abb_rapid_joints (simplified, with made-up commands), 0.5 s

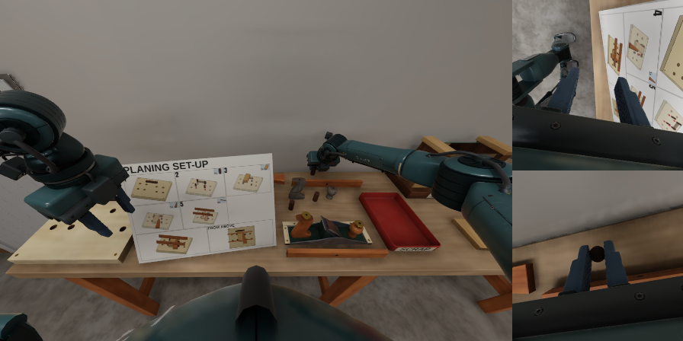R joints 80 31 -101 58 -108 46 -142, 690 -257 69, 51 0 -86, -1 -100 0, 17. L joints 119 76 -106 135 -76 94 -47, 309 282 252, 0 1 -100, 97 -26 0, 45. Torso joints 477. Base. Head 0 41. Camera 114 0 553, 75 0 -66, 0 -100 0
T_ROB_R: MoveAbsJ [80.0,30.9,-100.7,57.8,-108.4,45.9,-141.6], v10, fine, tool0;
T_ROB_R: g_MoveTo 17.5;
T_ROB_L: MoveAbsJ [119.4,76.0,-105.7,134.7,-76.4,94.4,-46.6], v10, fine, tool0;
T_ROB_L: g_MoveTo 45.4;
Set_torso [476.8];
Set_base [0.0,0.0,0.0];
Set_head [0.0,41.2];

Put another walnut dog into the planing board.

T_ROB_R: MoveAbsJ [89.3,46.8,-101.1,88.2,-113.7,57.1,-128.9], v300, fine, tool0;
T_ROB_R: g_MoveTo 1.0;
Set_base [0.0,0.2,0.0];
